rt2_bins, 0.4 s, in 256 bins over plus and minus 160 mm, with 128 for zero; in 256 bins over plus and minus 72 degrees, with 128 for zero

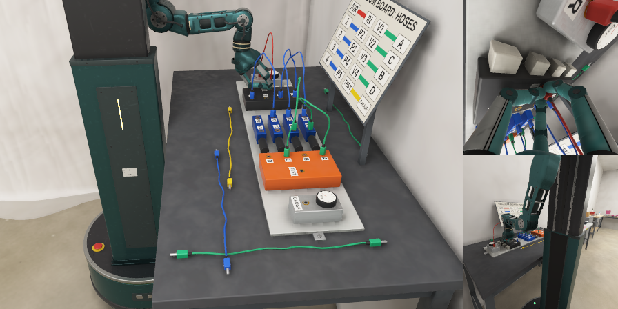R 11 -473 55, -14 -60 -78, 0 -79 61, 1, tips 0 0 145, 12 7 151, -11 6 150. Base. Camera -1325 -253 647, 84 -6 -54, -7 -100 0

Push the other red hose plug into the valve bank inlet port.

0 128 129 137 127 127 128 251 128 116 137 154 143 150 103 143 151 128 128 128
